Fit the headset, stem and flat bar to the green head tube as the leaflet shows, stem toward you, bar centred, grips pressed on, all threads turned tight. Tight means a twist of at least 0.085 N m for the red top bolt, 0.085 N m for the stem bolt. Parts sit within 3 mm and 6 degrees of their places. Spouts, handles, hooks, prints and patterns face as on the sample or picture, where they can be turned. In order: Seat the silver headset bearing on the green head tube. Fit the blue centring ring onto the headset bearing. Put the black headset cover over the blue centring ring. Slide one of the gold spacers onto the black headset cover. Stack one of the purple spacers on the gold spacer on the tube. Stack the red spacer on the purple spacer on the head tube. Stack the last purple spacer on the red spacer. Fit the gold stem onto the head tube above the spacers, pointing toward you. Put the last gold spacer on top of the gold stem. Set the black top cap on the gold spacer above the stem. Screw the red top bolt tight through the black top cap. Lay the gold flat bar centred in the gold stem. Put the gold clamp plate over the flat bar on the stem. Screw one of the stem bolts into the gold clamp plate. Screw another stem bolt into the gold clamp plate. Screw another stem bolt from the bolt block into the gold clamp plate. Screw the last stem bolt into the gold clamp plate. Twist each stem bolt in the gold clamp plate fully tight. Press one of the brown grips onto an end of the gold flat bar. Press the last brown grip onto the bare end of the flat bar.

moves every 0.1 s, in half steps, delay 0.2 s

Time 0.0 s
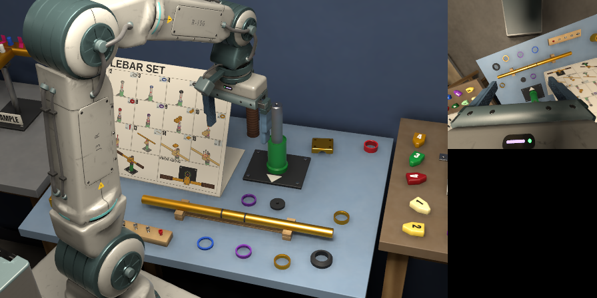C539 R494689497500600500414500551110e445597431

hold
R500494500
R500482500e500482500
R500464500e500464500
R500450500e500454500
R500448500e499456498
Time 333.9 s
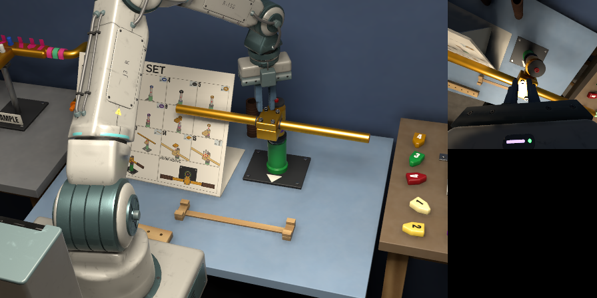C539 R509716551500600500596500529017e453612500

R500498500500382500500
R500500500499382498500
R500500500500382500500
R500500500500382500500
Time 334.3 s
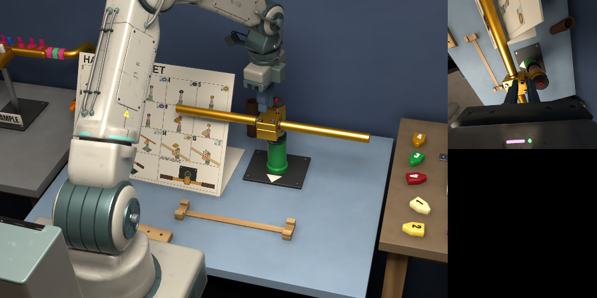C539 R509715552500600500541500591017e460610495

R502500499500382500500
R500500500500380500500
R500500500498380501500
R500500500497382499500
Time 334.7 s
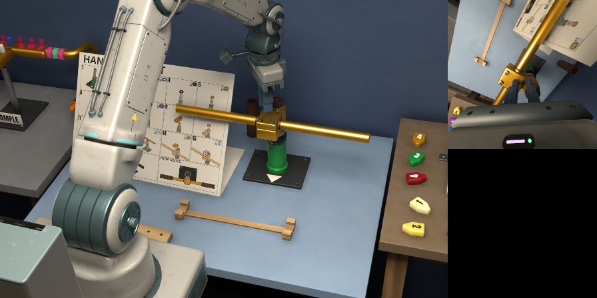C539 R509716552500600500450500586017e468608490

R500500500500382500500
R500500500500382500500
R502500499500382500500
R500500500500382500500
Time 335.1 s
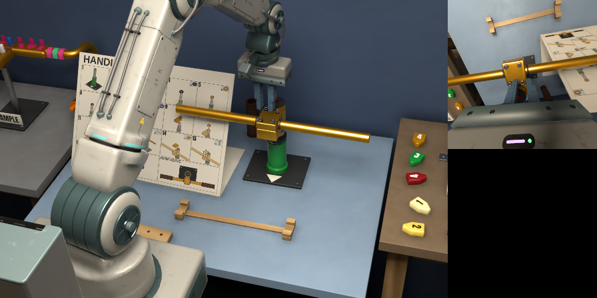C539 R509716552500600500402500519017e475608487

R500500500500380500500
R499500498498380501500
R500500500497382499500
R500500500500382500500
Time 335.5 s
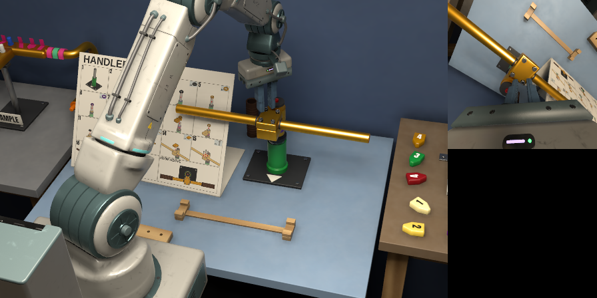C539 R509715552500600500415500447017e480608484

R500500500500382500500
R502500499500382500500
R500500500500382500500
R500502500500380500500
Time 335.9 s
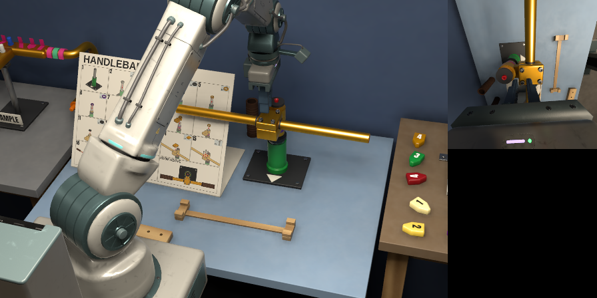C539 R509715552500600500483500401017e486610480

R500504500498380501500
R500504500498382501500
R500504500500384500500
R499502498500416500500
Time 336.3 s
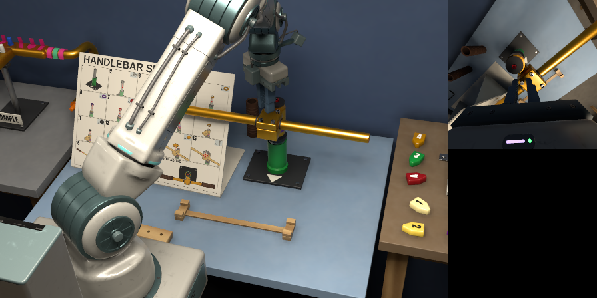C539 R509716552500600500571500430017e495614476

R500500500500460500500
hold
R500500500
hold
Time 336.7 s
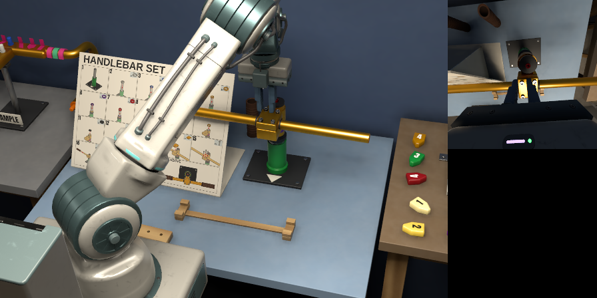C539 R509716552500600500596500472017e498615475

hold
R498500501
R496500499500500500483
hold
hold
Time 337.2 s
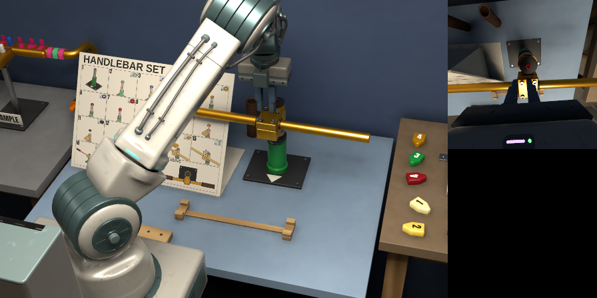C539 R509716552500600500596500471017e498615475

hold
R500500500500508500500
R500500500500548500500
R500500500500590500500
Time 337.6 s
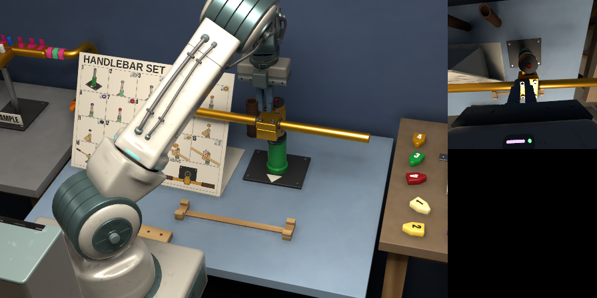C539 R509716552500600500596500471009e498615475

R500500500500614500500
R500498500500618500500
R499498498500618500500
R499498498499618498500
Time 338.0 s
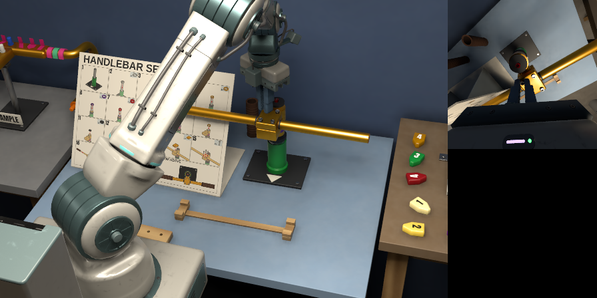C539 R509716552499600500551500414009e492612478

R499498498499620498500
R499498498500620500500
R499498498500618500500
R499498498500618500500
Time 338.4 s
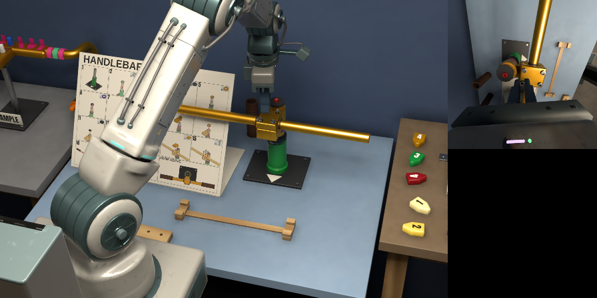C539 R509716552500600500469500405009e485609481

R499498498500618500500
R499498498500618500500
R499498498500620500500
R499498498500620500500
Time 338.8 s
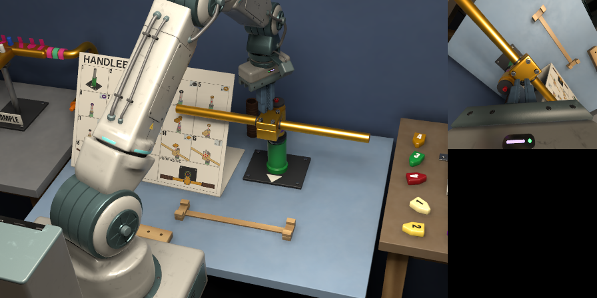C539 R509716552500600500413500451009e480608484

R499498498500618500500
R499498498500618500500
R499498496500618500500
R499498496500618500500
